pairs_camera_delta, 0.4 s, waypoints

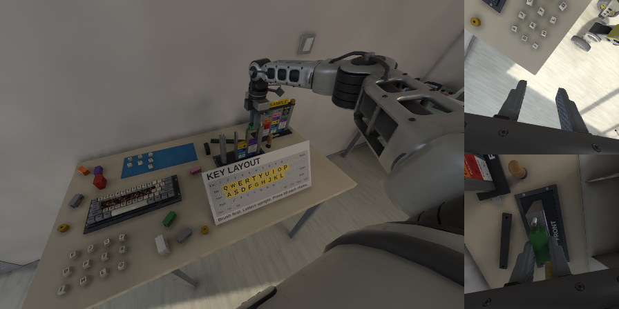R 92 -128 651, 0 71 71, 37 66 -65, 21. L -454 215 206, 0 71 71, 71 50 -50, 44. Base. Head -25 45. Camera 557, 0 -71 -71

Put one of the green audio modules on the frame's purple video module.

R: position x=+0 y=+10 z=+10 grip=-21 | base forward=+0 left=+0 turn_left=+0.0 | head pan=+0.1 tilt=+0.0
